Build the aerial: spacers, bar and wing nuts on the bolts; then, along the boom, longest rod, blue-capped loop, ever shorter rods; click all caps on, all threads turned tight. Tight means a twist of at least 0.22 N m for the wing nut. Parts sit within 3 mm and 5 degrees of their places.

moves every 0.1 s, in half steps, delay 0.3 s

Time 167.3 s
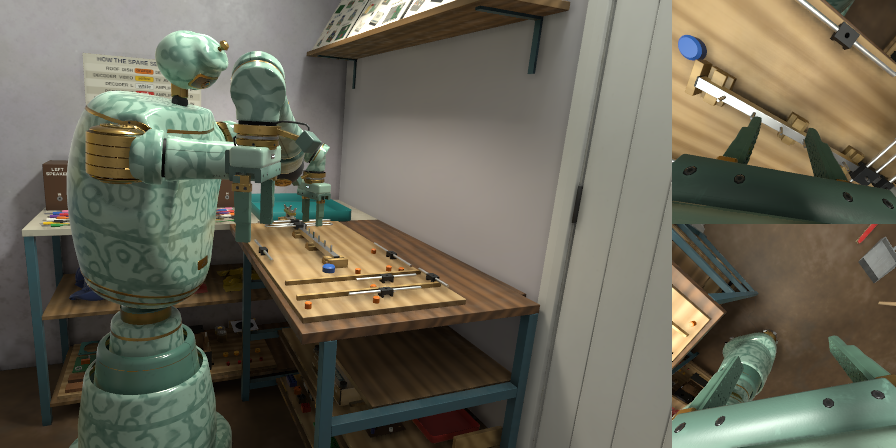C513 R471549420500600500487500401110e473527485 L486585597499600501435499576057e448517657

L523512400498484499493
L523526406496484499500
L523536412496484499500e555502416
L519538428498486499500e545512427
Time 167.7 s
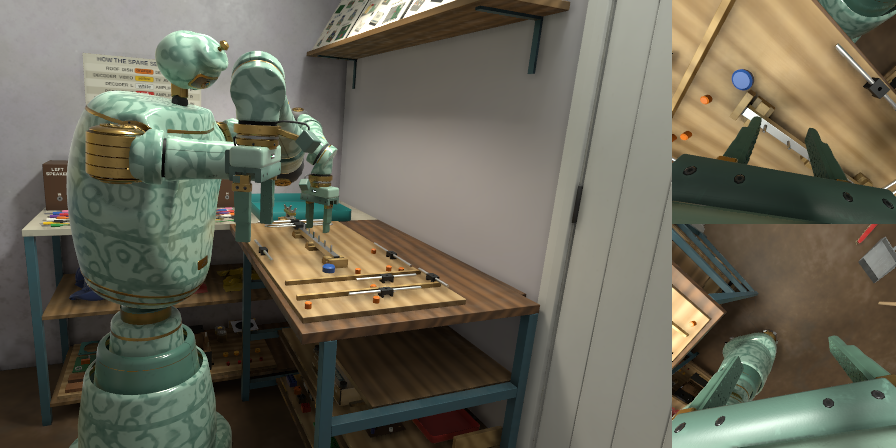C513 R471549420500600500487500401110e473527485 L492585573499600501425498566057e469509640

L515536444499488497500e533518442
L511530459499492497500e522516459
L506522472498496499500
L503512486498498499500
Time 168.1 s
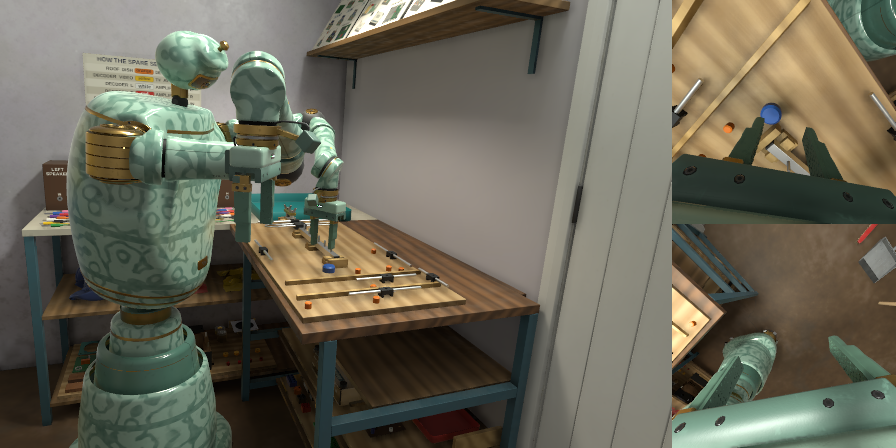C513 R471549420500600500487500401110e473527485 L496593556499600501418499557050e481510622

hold
L500500500
hold
hold
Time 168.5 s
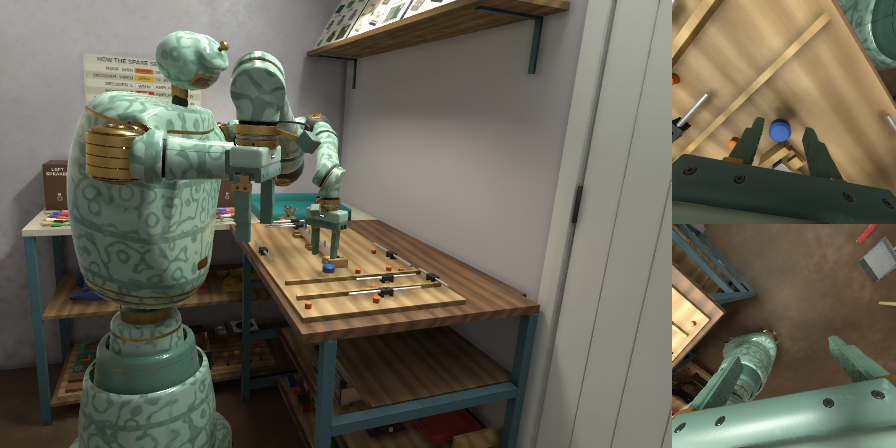C513 R471549420500600500487500401110e473527485 L497597551499600500416499554050e485512615

hold
L509500516
L517506528
L515524527502500501500
L511542517
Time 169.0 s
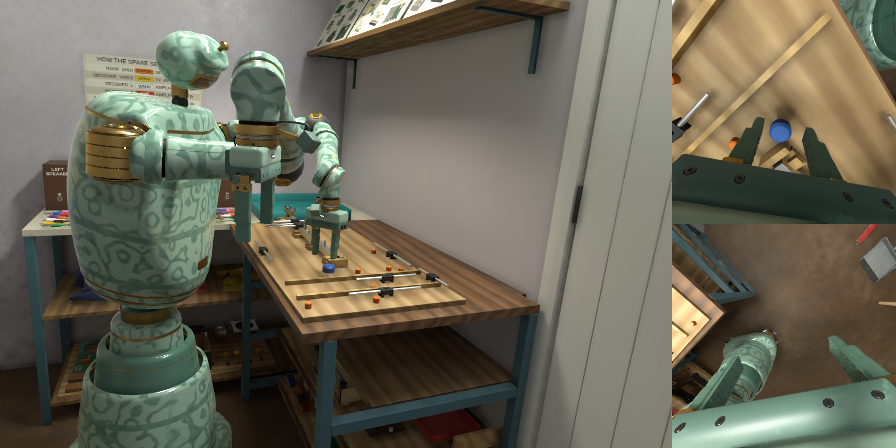C513 R471549420500600500487500401110e473527485 L498597551500600500416500555050e485513615

L506542507
L501532503
L498520499
L498512499
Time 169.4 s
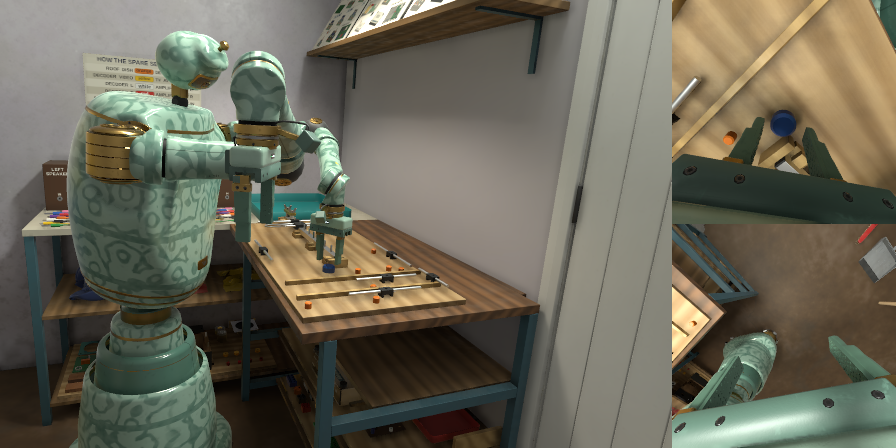C513 R471549420500600500487500401110e473527485 L501603556499600501416499555050e484516618

L498506499
L500504500
hold
hold
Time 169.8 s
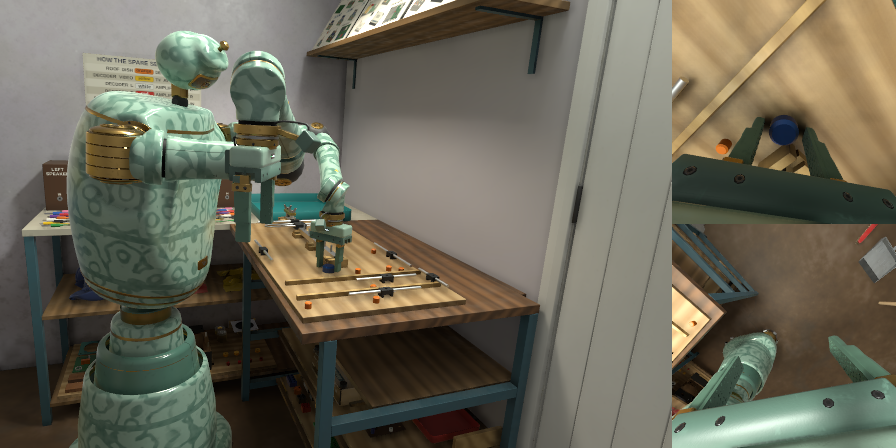C513 R471549420500600500487500401110e473527485 L501607556499600501416499555050e485520618

L498498499500500500460
L497498501500500500460
L499498502500500500462
hold
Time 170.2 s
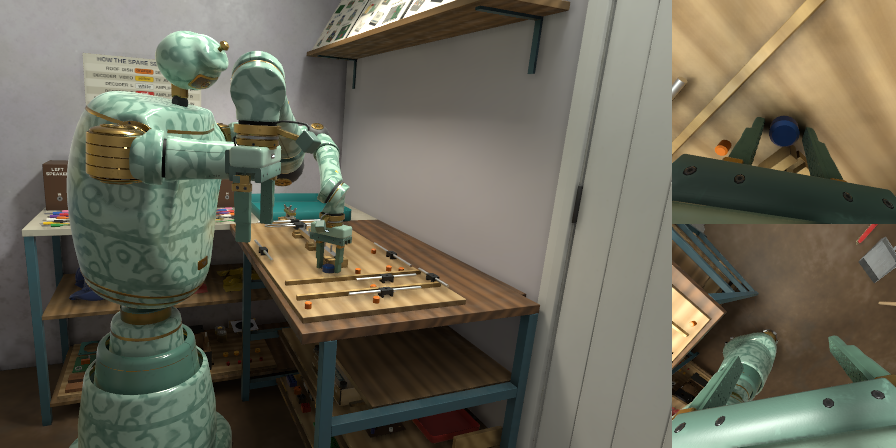C513 R471549420500600500487500401110e473527485 L501608556499600501416499555050e485520618

hold
hold
L498498495
L497496492
L498494493
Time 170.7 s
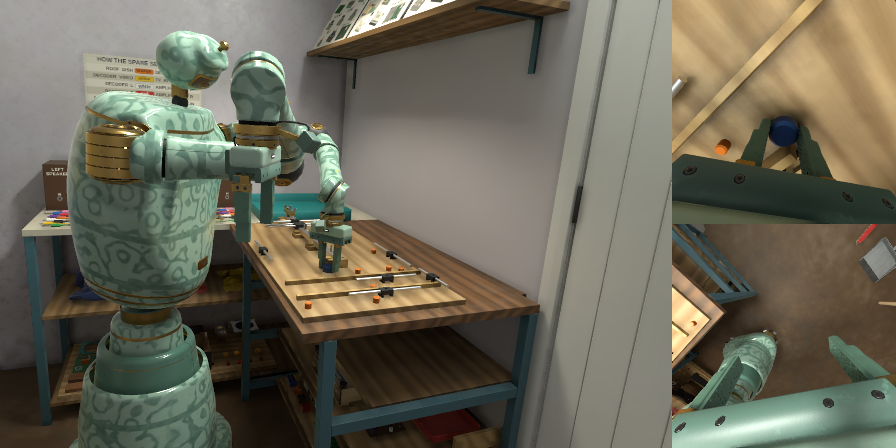C513 R471549420500600500487500401110e473527485 L501608556499600501416499555035e485520618

L499490497
L499476502
L499458504
L494438515500504500500
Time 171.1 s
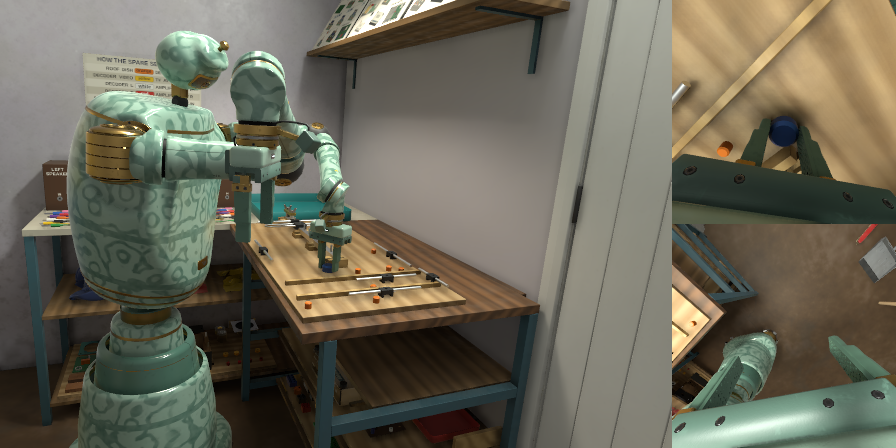C513 R471549420500600500487500401110e473527485 L501607555499600501416499555035e485520617

L487428534500506500500
L478440564500508500500
L470462589502510501500e444478586
L467482603502512501500
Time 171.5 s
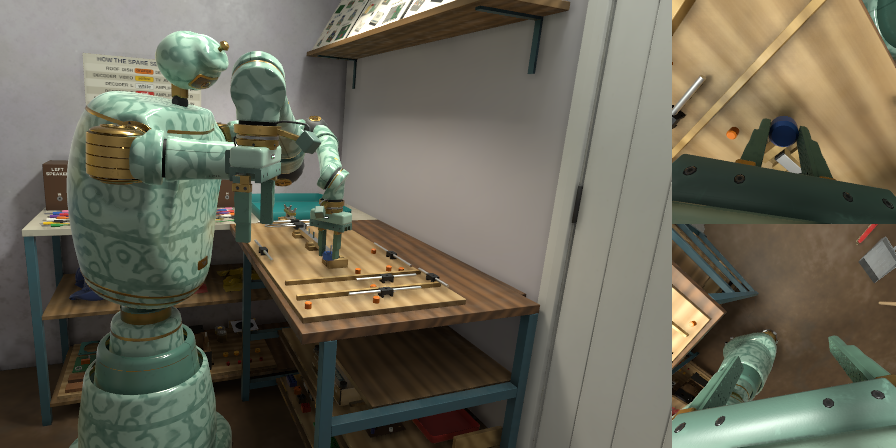C513 R471549420500600500487500401110e473527485 L500597557500600500417500556035e483515620

L466494607502512501500
L465500609502510501500
L465498609502510501500
L463498608502510501500
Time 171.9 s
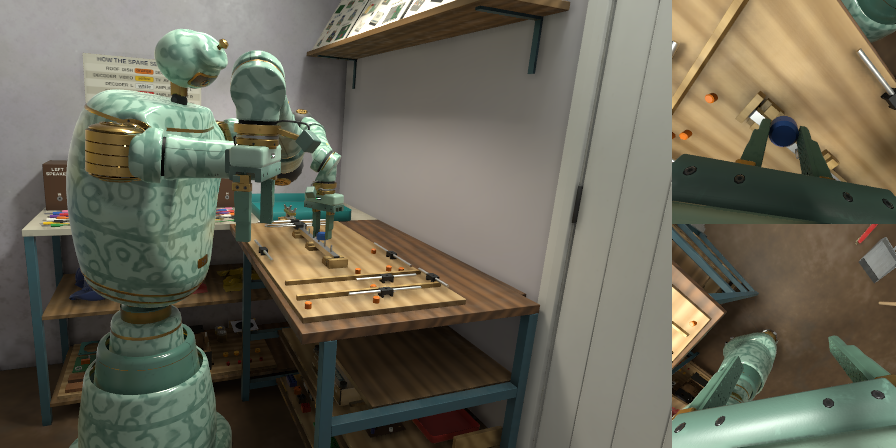C513 R471549420500600500487500401110e473527485 L494589576500600500422500562035e472510637

L463498608502510501500e384556569
L465498609502510501500e381558555
L464498611502510501500e379552542
L464498611502512501500e381548526
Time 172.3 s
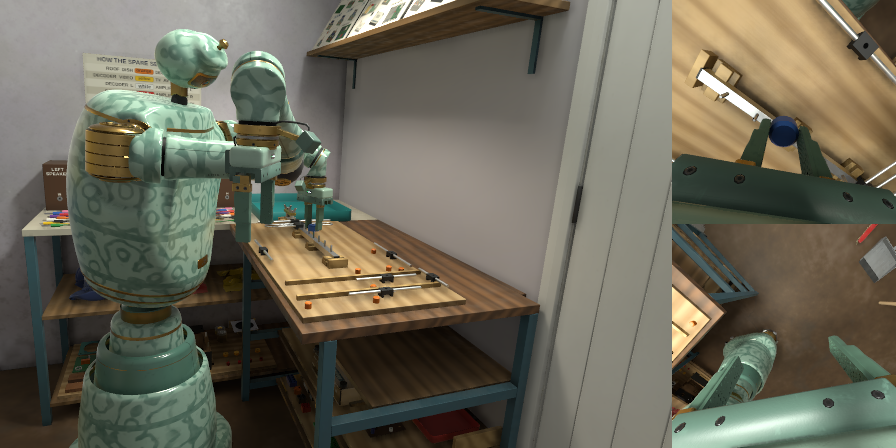C513 R471549420500600500487500401110e473527485 L486589599500600500427501568035e450517656

L465500609502512501500e390550514
L466502607502510501500e401548503
L465504602502508501500e410542496
L470504589502508501500e430530493
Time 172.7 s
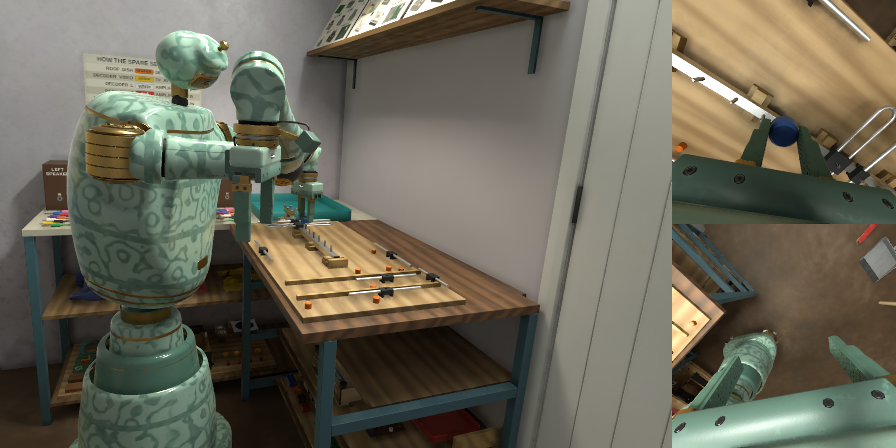C513 R471549420500600500487500401110e473527485 L479588622500600499433501574035e424529665

L473504576504508501500e450524492
L480504559504506501500
L486504542
L491502522
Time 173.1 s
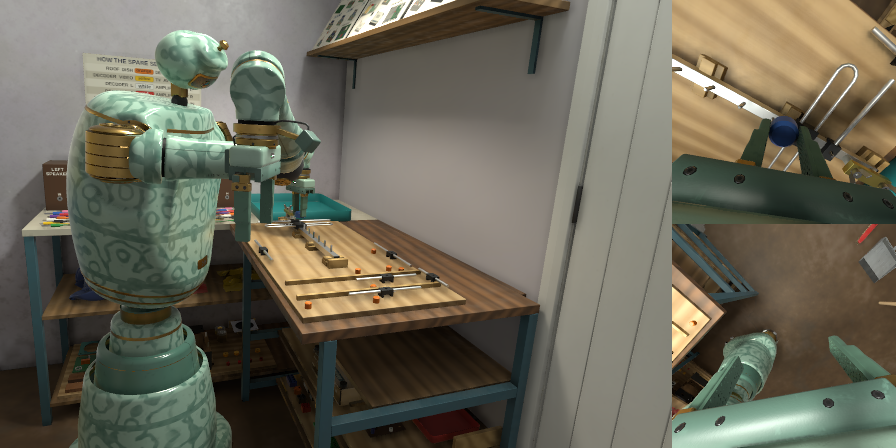C513 R471549420500600500487500401110e473527485 L473589640501600499438502578035e405538665

hold
hold
hold
L500500500
